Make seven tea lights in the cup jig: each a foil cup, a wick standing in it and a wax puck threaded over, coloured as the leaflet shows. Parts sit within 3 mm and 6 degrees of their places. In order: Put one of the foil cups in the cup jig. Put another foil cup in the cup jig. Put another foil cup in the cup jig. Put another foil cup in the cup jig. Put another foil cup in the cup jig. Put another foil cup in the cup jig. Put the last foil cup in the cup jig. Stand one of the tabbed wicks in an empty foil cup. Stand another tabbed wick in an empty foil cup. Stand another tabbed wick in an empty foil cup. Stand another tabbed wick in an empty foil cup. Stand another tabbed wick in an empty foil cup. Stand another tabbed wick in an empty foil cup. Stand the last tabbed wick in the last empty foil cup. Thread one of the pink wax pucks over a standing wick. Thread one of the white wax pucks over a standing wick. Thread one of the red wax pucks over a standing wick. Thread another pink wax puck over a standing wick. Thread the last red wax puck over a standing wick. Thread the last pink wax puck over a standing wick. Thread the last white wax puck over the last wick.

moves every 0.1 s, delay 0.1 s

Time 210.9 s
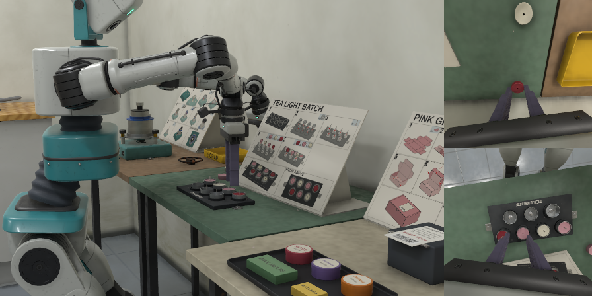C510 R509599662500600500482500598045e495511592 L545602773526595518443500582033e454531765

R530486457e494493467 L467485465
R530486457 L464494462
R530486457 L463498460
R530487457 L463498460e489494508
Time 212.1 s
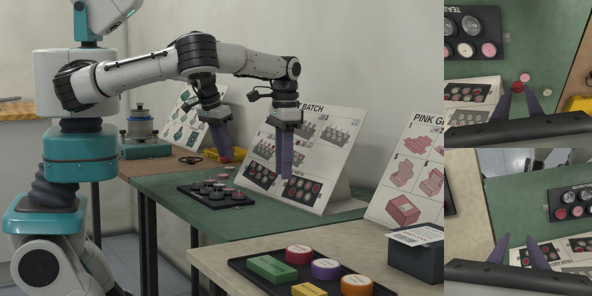C510 R540586620500600500482500598045e489509565 L503594719526595518443500582033e446524772

L474498452
L475498452
L475498452
L475498453
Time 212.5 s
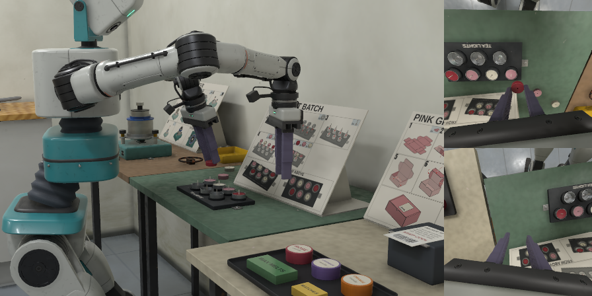C510 R540586620500600500482500598045e489509565 L492592698526595518442500582033e457523761

L479500460
L484501470
L491501484
hold
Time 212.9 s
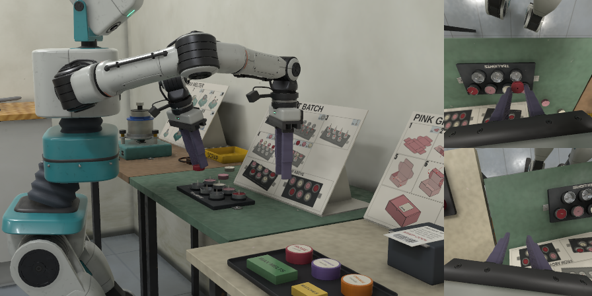C510 R540586620500600500482500598045e489509565 L484592682526595518443500582033e467523746

hold
hold
L500512500
L500523500
